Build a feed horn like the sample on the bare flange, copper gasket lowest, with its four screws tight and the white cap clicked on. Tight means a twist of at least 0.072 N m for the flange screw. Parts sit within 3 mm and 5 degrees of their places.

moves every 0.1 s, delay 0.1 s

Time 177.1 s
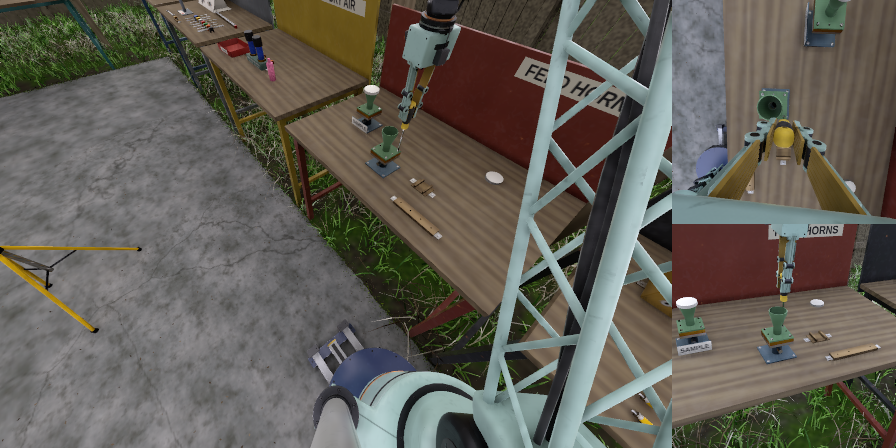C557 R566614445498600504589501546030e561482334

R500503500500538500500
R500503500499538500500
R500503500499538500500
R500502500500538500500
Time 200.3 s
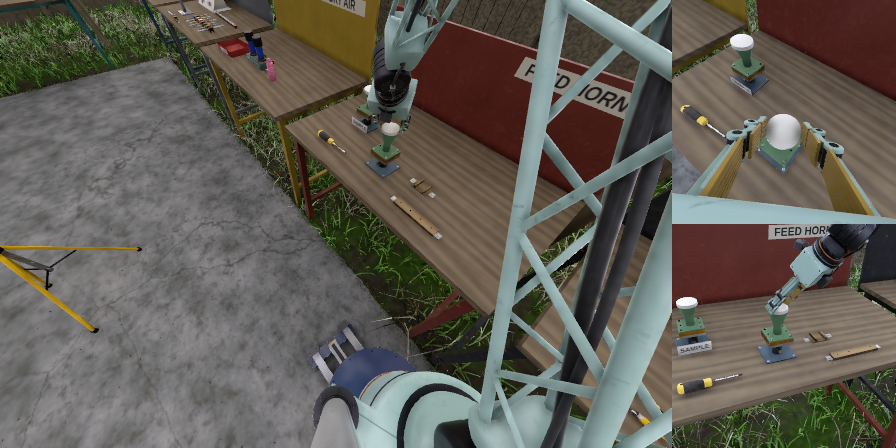C557 R553626444523579556592500461069e542470320

R500502500
R500504500
R500505501
R500505500
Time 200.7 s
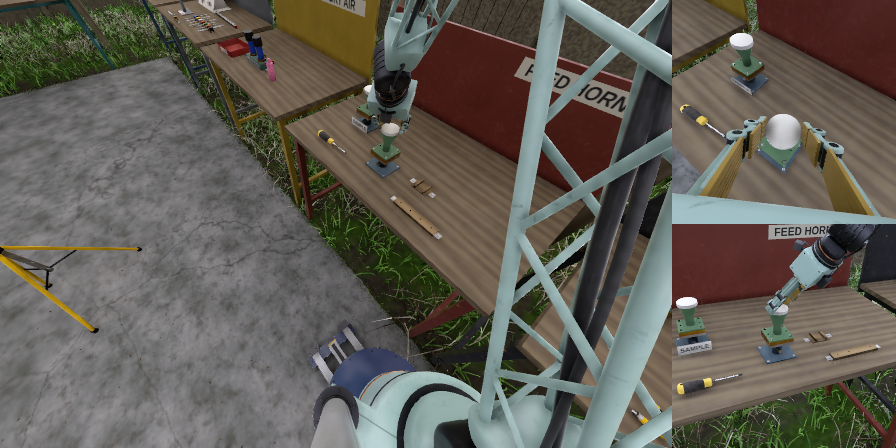C557 R553627444523579556592500461069e542471320

R500505500
R500505500
R500505501
R500506501
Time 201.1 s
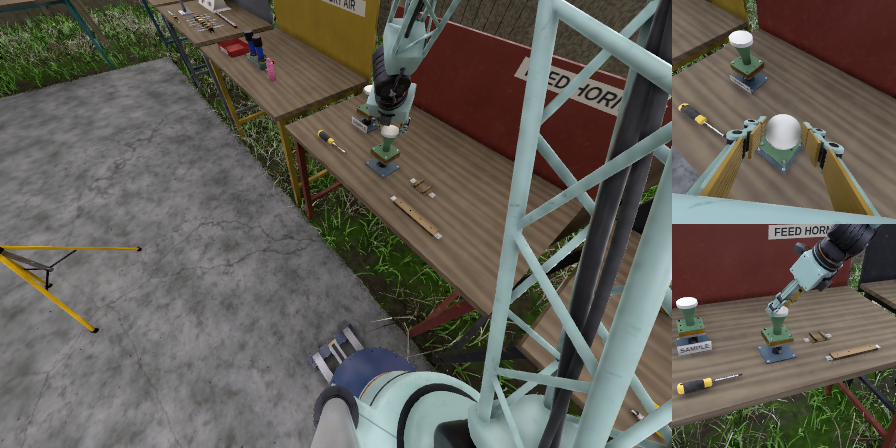C557 R553629444523579556592500461069e542472322

R500500501
hold
hold
hold
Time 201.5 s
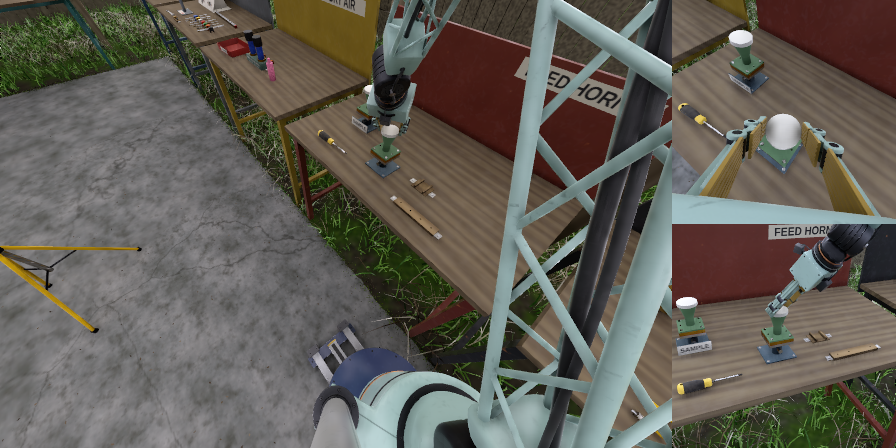C557 R553629445524579556592500461069e542472322

hold
hold
R500499501500500500517
hold
hold
